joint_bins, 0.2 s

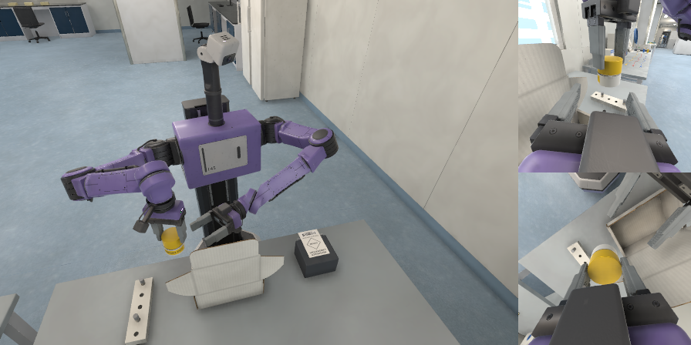R joints 107 59 97 104 -21 -141 -48, 467 -267 256, 0 -1 -100, 50 87 -1, 57. L joints 106 20 64 112 138 -30 148, 453 -182 212, 30 -95 -4, -94 -29 -17, 85. Torso joints 677. Base. Camera 1037 -238 867, -73 32 -60, 40 92 0

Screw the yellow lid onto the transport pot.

128 128 128 128 128 128 128 134 109 129 144 123 122 139 127 231 128 128 128 128
